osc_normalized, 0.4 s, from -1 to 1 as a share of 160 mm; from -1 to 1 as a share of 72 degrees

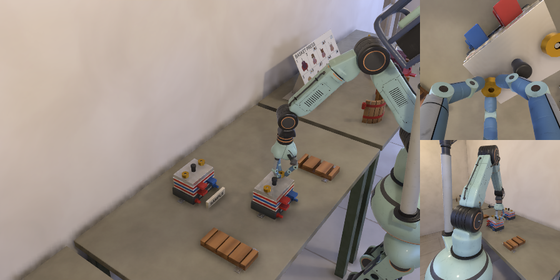R 384 257 126, 1 0 -100, 92 39 1, 21, tips 0 -17 146, 17 7 146, -17 11 147. Base. Camera -301 1522 1269, 52 -63 -57, -78 -62 -2

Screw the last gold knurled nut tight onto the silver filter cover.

[0.002, 0.010, 0.001, 0.007, 0.003, -0.665, 0.91, 0.000, 0.000, 0.000, -0.008, 0.016, -0.001, -0.002, -0.008, -0.001, 0.000, 0.000, 0.000]
